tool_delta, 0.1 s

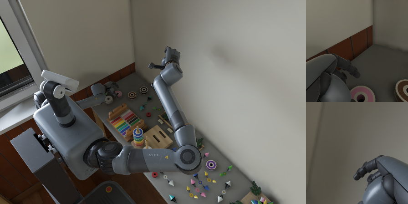R 52 865 950, -25 79 56, 38 -45 81, 48, tips 17 2 124, 27 90 125, 6 44 75, -13 41 66. L -273 1432 1235, 48 87 7, 13 0 -99, 48, tips 17 -3 124, 27 -90 125, 6 -44 74, -13 -40 67. Camera 1479, 0 78 62, 100 1 0

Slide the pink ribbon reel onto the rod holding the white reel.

R500500500500500500501t500500500i500500500m500501499r500500500 L497497501502500498501t500500500i500500500m500500500r500500499
